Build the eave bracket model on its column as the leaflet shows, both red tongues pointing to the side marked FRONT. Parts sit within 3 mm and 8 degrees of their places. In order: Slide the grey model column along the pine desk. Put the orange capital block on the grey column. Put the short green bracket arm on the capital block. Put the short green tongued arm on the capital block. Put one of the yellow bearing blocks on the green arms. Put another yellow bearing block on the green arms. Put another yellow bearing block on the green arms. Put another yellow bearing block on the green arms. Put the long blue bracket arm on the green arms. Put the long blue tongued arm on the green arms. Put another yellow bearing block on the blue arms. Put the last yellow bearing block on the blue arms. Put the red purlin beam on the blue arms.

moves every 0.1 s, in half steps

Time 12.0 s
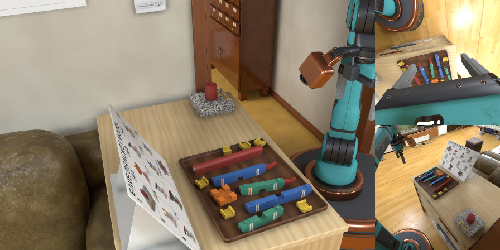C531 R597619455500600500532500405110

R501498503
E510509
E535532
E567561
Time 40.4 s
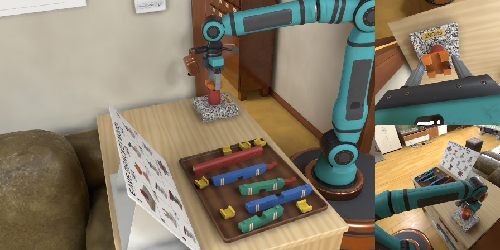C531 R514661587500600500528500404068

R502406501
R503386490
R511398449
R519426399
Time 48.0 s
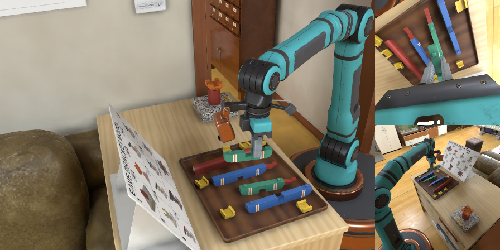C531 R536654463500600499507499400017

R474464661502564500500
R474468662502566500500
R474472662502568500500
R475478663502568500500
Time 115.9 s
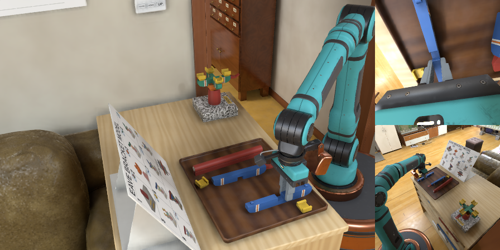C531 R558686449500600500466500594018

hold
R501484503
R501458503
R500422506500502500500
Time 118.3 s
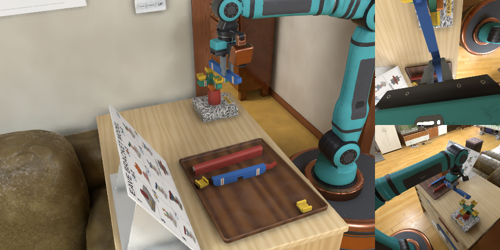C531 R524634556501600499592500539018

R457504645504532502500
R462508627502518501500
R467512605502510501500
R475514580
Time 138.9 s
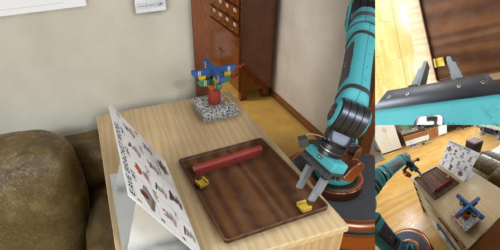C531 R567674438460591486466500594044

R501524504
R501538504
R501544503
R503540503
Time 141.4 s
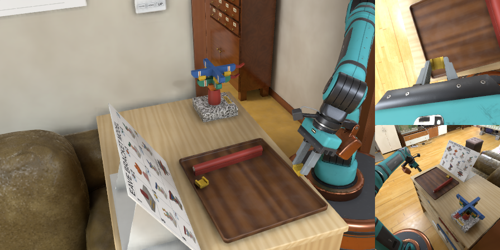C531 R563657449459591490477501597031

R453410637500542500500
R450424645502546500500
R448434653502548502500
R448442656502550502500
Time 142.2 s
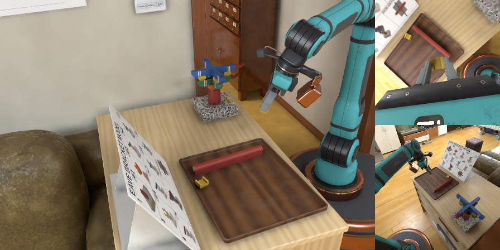C531 R546636498460591512531501595031

R448470662503556501500
R446472663503556501500
R446476662501554502500
R448478664501554502500
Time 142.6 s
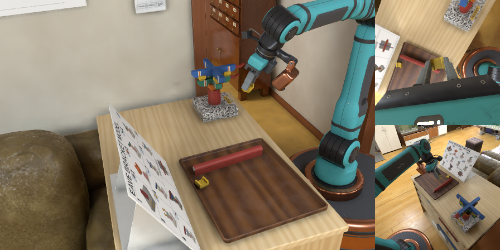C531 R537631525466591524559500581031

R448482664501554502500
R448484662503552500500
R447488662503550500500
R448490661503548500500
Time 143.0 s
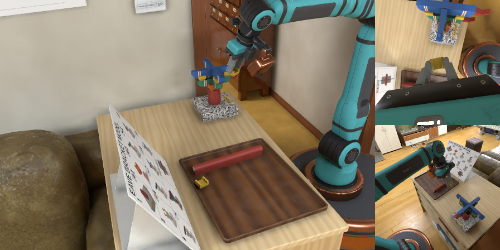C531 R528629551475591533580500560031

R449492662502546501500
R448494661502544501500
R447498660502540501500
R447502656503534499500
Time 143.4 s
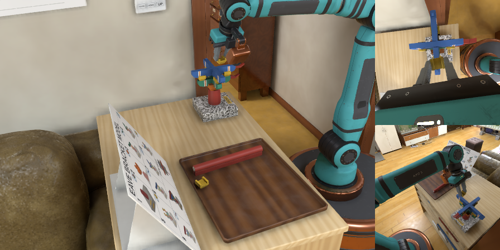C531 R519628578484591538593500538031

R451504646502524501500
R454508634
R462510614
R469510591
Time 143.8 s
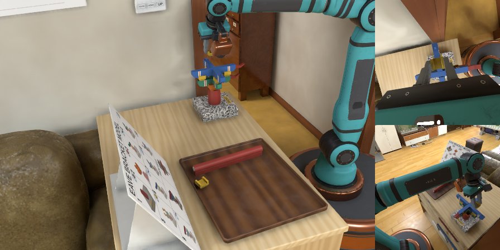C531 R511629600488591539596500528031

R477512564
R484514541
R493510523
hold
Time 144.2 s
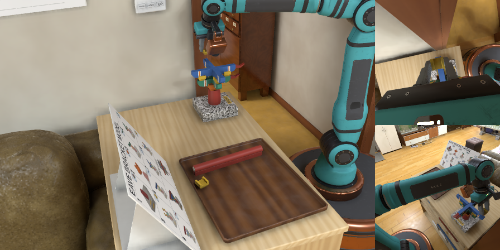C531 R508631609488591540596500528031

hold
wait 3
R501498496
hold
hold
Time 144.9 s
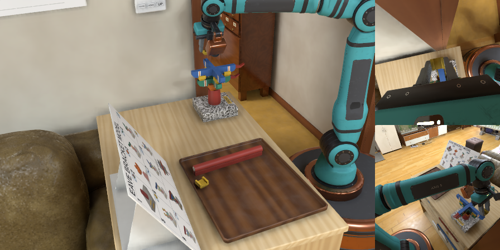C531 R508631609488591540596500528031

hold
R502498499
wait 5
R504506499
R504514499
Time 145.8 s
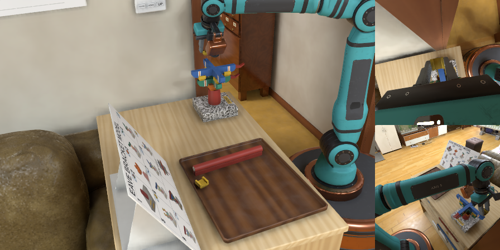C531 R508632609488591540596500528031

R504518499502502501500
R502518499
R502516499
R502514499500500500500
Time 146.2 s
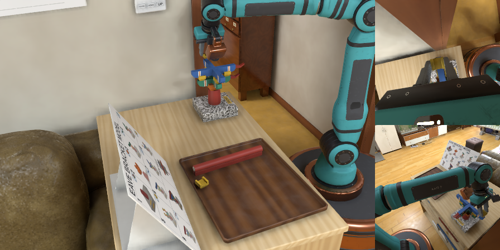C531 R508635609488590541596500527031

R502510499
R502508499
R502506501
R502504501
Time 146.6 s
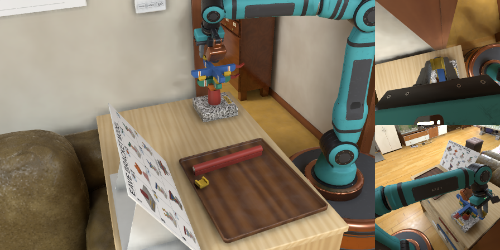C531 R508637609488591541596500527031

R502502501
hold
hold
hold
R502498499500500500513
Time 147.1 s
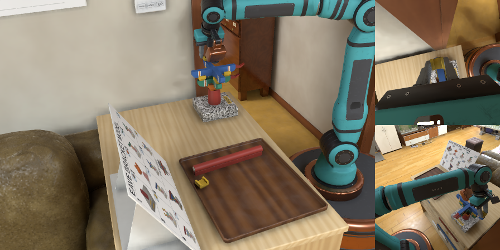C531 R508638609488591541596500527031

hold
hold
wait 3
R502472499
R502448492
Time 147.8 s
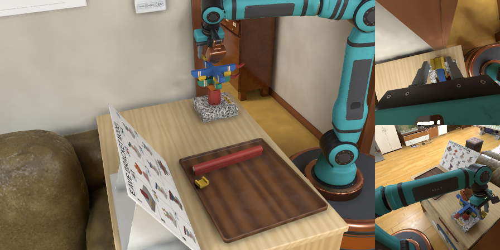C531 R508638609488591541596500527044

R500436456498498499500
R495446413496498499500
R491464371494496498500
R489482345490494497500
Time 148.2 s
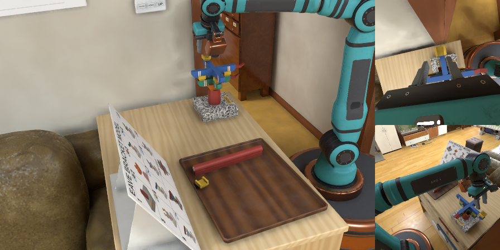C531 R507628598488591539596500528044

R489492332488490497500
R489500329487490496500
R490504329485488495500
R489510327483488494500
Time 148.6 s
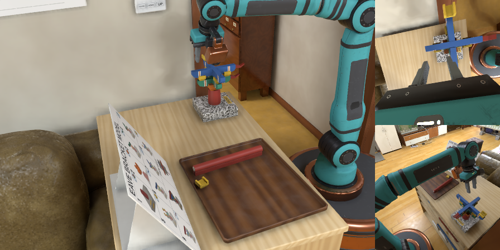C531 R504628570488594533594500534044

R490514326481488493500
R490518327481488493500
R491522328481488493500
R491526329482486492500
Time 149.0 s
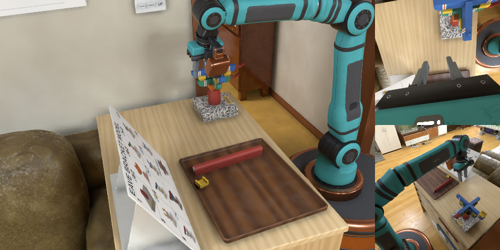C531 R502631541490597523592500540044

R491532330482486492500
R490538330482486492500
R490544333482488491500
R491552336484488492500
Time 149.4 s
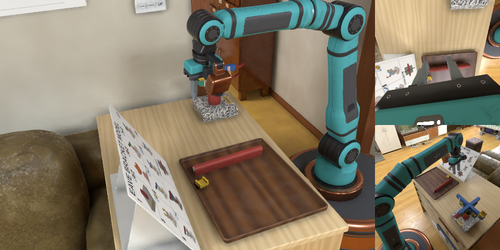C531 R500637513493599513588500547044

R492560340484488492500
R492568345484488491500
R490580353485490494500
R491594364485492494500
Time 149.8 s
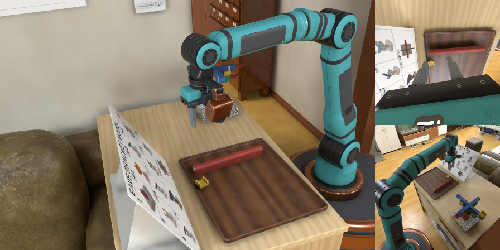C531 R499647487497600505585499553044

R493604385489494495500
R496606412
R497600441
R499586466496498499500
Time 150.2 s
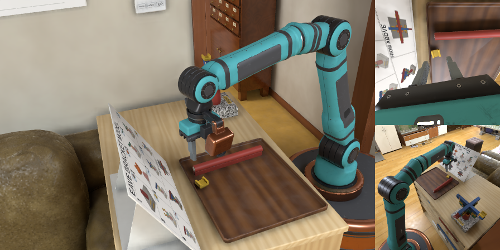C531 R498665470500600501584500555044

R499566483
R500544493
R501524498500500500500
hold
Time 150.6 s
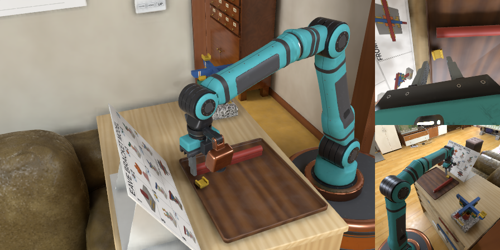C531 R497674468500600500583500555044

hold
hold
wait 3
R501498506
R500496507
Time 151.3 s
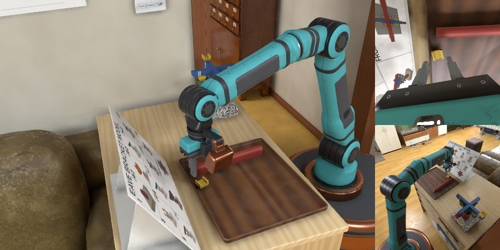C531 R497675468500600500583500555044

hold
hold
hold
R502510501
R502524501
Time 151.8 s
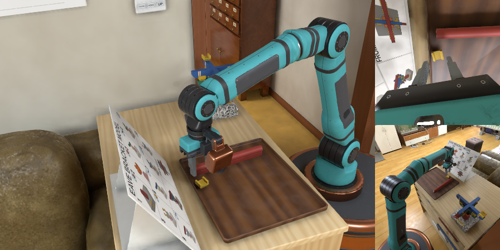C531 R497675468500600500583500555044

R502540501498500499500
R501544503
R501542503
R502534504
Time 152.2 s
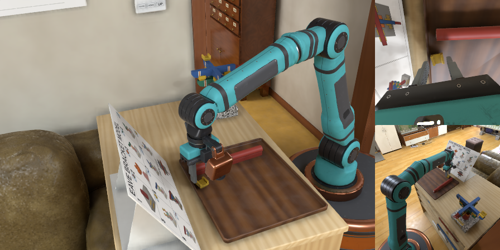C531 R497681468500600500583500555044

R501526503
R501516503
hold
hold
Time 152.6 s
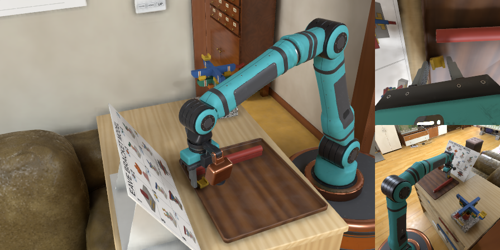C531 R497686468500600500583500555044

hold
hold
R502496501500500500479
hold
hold
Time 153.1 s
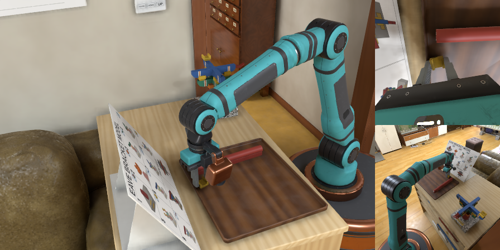C531 R497686468500600500583500555032

hold
R502484504
R502460504
R501426506
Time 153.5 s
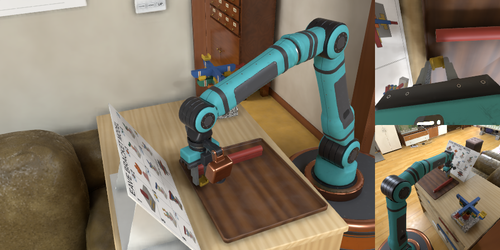C531 R497683468500600500583500555031

R503394509499502502500
R506370523499504502500
R511356541500508500500
R517356566500510500500
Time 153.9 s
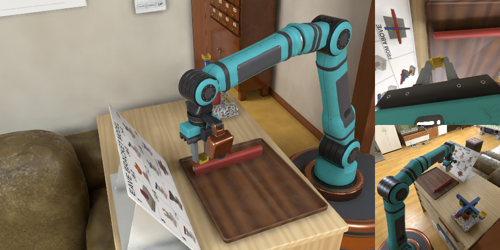C531 R498665471500600499584500554031

R521368589500512500500
R526382610500512500500
R531396625500514500500
R532412638503514499500
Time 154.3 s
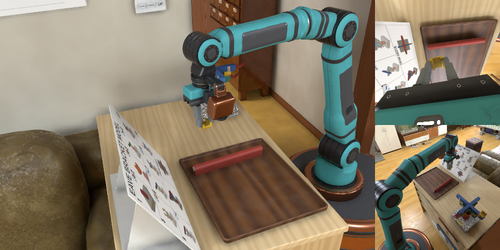C531 R502643490500600499589501547031

R534426643503516499500
R535438651503516499500
R537448653500516500500
R538458658500516500500
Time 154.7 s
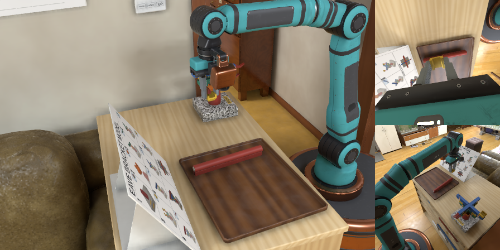C531 R507634511500600499592500539031

R539466658502514501500
R537474659502514501500
R539482658502512501500
R536490653502512501500
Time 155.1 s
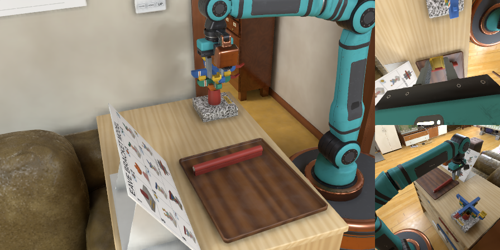C531 R514629541500600499595501531031

R535498641
R530504623503506499500
R525510602
R521514577
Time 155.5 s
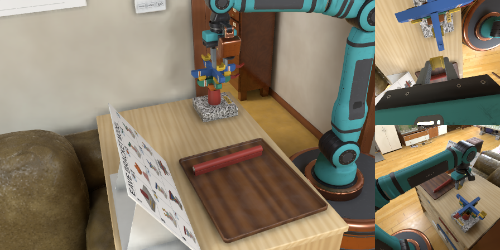C531 R518629559500600499596500528031

R514518552
R509514532
R504508514
hold
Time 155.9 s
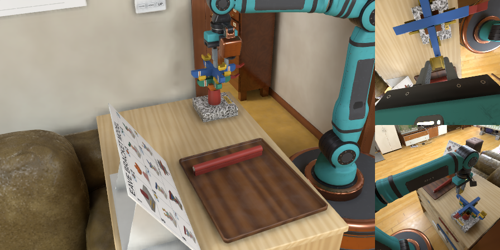C531 R520632566500600500596500528031

R502500501
hold
hold
hold
hold
R502498499
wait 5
R504506501
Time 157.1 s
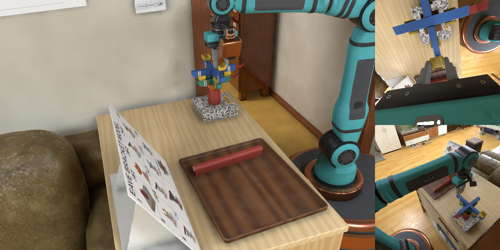C531 R520632566500600500596500528031

R504514501
R504520501
R502520501
R502518499
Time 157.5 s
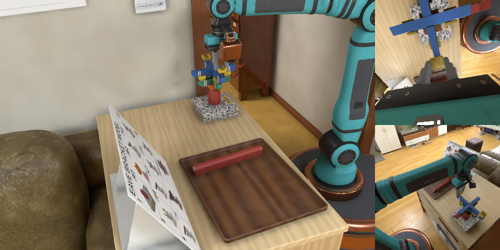C531 R520635566500600500596500528031

R502514499
R502512499
R502508501
R502506501
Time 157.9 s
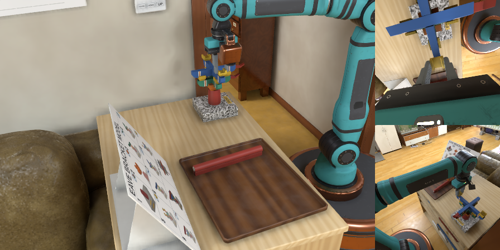C531 R520638566500600500596500528031

R502504501
hold
hold
hold
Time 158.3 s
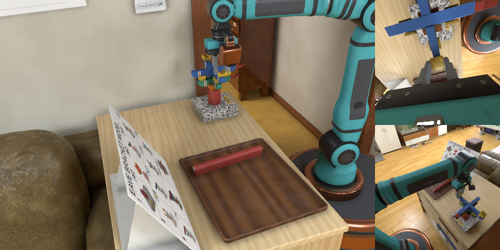C531 R520638566500600500596500528031

R502498501499500502513
hold
hold
R502498499500500500500
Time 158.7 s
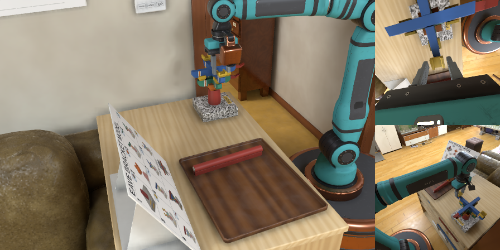C531 R520639566500600500596500528044

hold
hold
R504498501
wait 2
R502498501
hold
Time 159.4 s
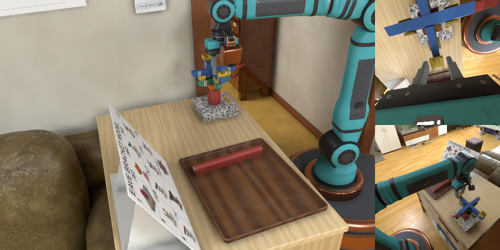C531 R520639566500600500596500528044

R502484501
R502462501
R502444480500504500500
R501440446500514500500
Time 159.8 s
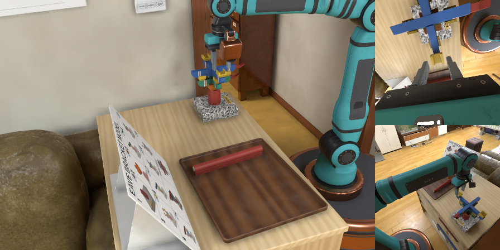C531 R520633564500600500596500527044

R502454407500528500500
R502474374500546500500
R504494360500560500500
R503508357500570500500
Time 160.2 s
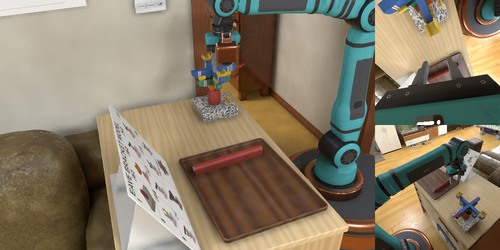C531 R520629545500600501600500501044

R504522362498574500500
R502532370498574500500
R503540378498574500500
R502548384498574501500
